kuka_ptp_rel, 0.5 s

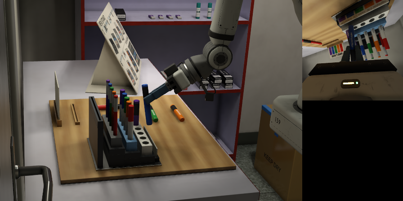R joints 22 28 145 -13 -48 15, 521 -144 147, 80 -14 -58, 29 94 18, 15. Torso joints 554. Base. Camera 865 1089 630, -26 -90 -36, -97 26 4

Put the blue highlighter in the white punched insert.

PTP_REL {A1 0.61, A2 4.20, A3 -1.12, A4 -7.05, A5 -10.82, A6 -11.21}
GRIP(0.4)
